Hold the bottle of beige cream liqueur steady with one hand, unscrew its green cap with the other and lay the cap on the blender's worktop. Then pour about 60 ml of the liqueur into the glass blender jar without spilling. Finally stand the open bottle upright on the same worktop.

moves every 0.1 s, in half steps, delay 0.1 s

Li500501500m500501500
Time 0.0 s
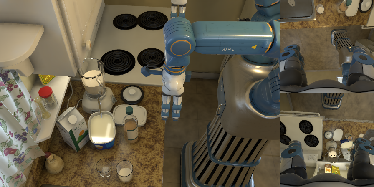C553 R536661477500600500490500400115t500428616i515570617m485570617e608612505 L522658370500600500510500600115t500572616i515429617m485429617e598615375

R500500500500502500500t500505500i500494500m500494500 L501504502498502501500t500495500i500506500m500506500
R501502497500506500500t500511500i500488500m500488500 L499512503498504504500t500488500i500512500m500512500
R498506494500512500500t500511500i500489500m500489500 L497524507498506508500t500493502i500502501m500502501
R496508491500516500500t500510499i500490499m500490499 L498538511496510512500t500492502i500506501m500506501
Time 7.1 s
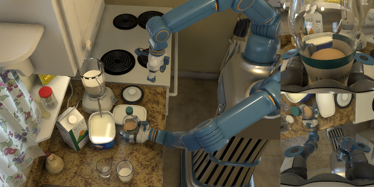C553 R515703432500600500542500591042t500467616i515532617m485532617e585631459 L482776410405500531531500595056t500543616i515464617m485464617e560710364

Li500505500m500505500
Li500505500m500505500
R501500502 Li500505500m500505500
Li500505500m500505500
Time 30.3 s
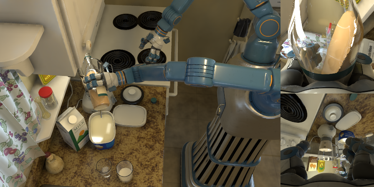C553 R507731492447582477539500408079t500448616i515550617m485550617e588632523 L447712422406500467490595528038t500535615i515475617m485475617e550669402

L502502503489500495500
L502502503489500495500
L502504503489500495500
L502504503488500493500
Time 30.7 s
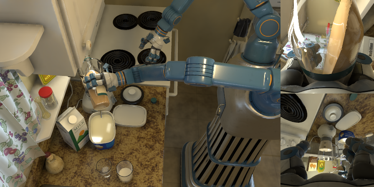C553 R507731492447582477539500408079t500448616i515550617m485550617e588632523 L446714423405500467493598519038t500535615i515475617m485475617e550670404

L501502502489500495500
L503500501491500497500
L503498501492500496500
L503496501492500496500
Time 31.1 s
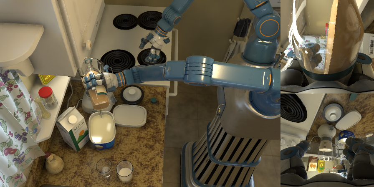C553 R507731492447582477539500408079t500448616i515550617m485550617e588632523 L446715424405500467496599512038t500535615i515475617m485475617e550671405

L503494501493500497500
L503494501495500496500
L503494501495500496500
L503496501494500499500
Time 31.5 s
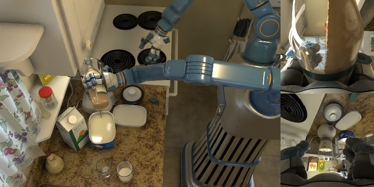C553 R507731492447582477539500408079t500448616i515550617m485550617e588632523 L446715424405500467498600507038t500535615i516475617m485475617e550670405

L504496499494500499500
L503496501495500496500
L503494501495500496500
hold
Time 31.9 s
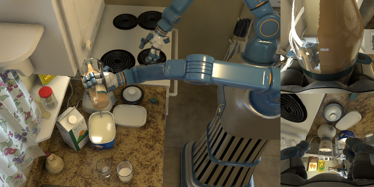C553 R507731492447582477539500408079t500448616i515550617m485550617e588632523 L446715424405500467499600504038t500535615i516475617m485475617e550670405

L503496498499500498500
L502496499499500498500
hold
hold
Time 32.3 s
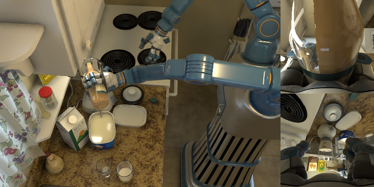C553 R507731492447582477539500408079t500448616i515550617m485550617e588632523 L446715424405500467499600502038t500535615i516475617m485475617e550670406

hold
hold
hold
L503496501499500498500
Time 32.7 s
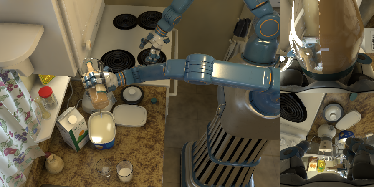C553 R507731492447582477539500408079t500448616i515550617m485550617e588632523 L446715424405500467499600502038t500535615i516475617m485475617e550670406

L503496501496500498500
L503496501496500498500
L504494499496500498500
hold
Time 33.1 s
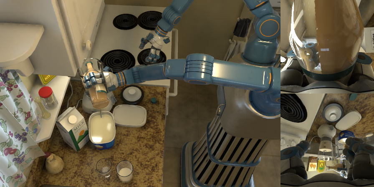C553 R507731492447582477539500408079t500448616i515550617m485550617e588632523 L446715424405500467500600500038t500535615i516475617m485475617e550670406

hold
L502496499
hold
hold
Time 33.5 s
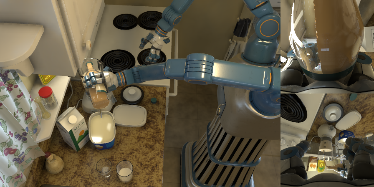C553 R507731492447582477539500408079t500448616i515550617m485550617e588632523 L446715424405500467500600499038t500535615i516475617m485475617e550669406

L503496501
hold
hold
hold
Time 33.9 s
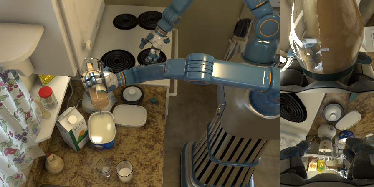C553 R507731492447582477539500408079t500448616i515550617m485550617e588632523 L446715424405500467500600499038t500535615i516475617m485475617e550670406

hold
hold
hold
hold
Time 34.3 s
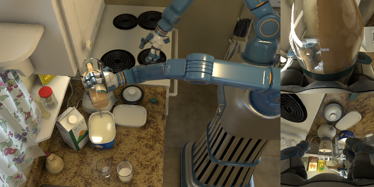C553 R507731492447582477539500408079t500448616i515550617m485550617e588632523 L446715424405500467500600499038t500535615i516475617m485475617e550670406

hold
hold
hold
hold
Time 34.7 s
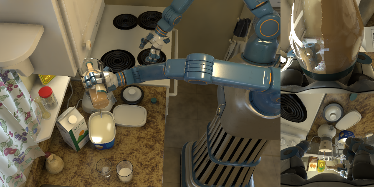C553 R507731492447582477539500408079t500448616i515550617m485550617e588632523 L446715424405500467500600499038t500535615i516475617m485475617e550670406

L503494501503500501500
L503492498508500502500
L503490498512500504500
L503488498518500505500
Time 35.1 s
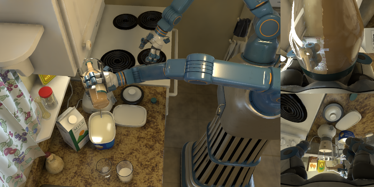C553 R507731492447582477539500408079t500448616i515550617m485550617e588632523 L446714423405500467499600503038t500535615i516475617m485475617e550669406

L503486498522500507500
L504484495524500508500
L508484494526500506500e499496477
L515486490524500508500e501492473
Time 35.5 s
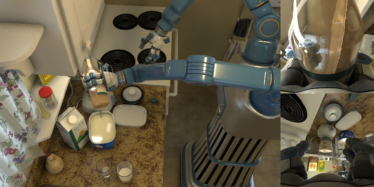C553 R507731492447582477539500408079t500448616i515550617m485550617e588632523 L447712423405500467493598520038t500535615i516475617m485475617e550669403

L524490481524502508500
L535492476526506506500
L545492470526506506500
L551496465523506506500
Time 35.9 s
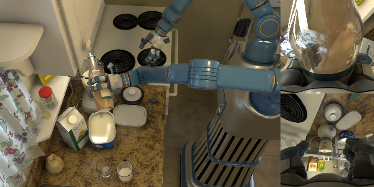C553 R507731492447582477539500408079t500448616i515550617m485550617e588632523 L454711418404501470488590542038t500535615i515475617m485475617e552663393

L553496464523508506500
L555496463526508506500
L551500465526508506500
L547508470525508505500
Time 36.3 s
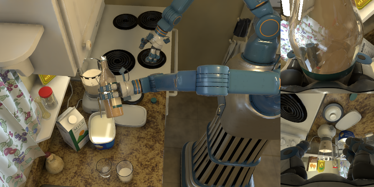C553 R507731492447582477539500408079t500448616i515550617m485550617e588632523 L465711410403500477486579559038t500535615i515475617m485475617e556658381

L542524474527508504500
L539538479528510503500
L531552486529512500500
L526560492529514500500
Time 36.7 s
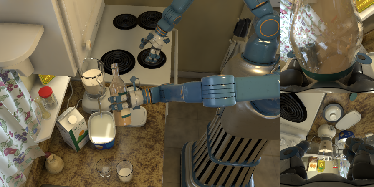C553 R507731492447582477539500408079t500448616i515550617m485550617e588632523 L474719405401502484489564576038t500535615i515475617m485475617e558661372

L525564495530514501500
L525568495532514500500
L525566495529514500500
L525564495529514500500
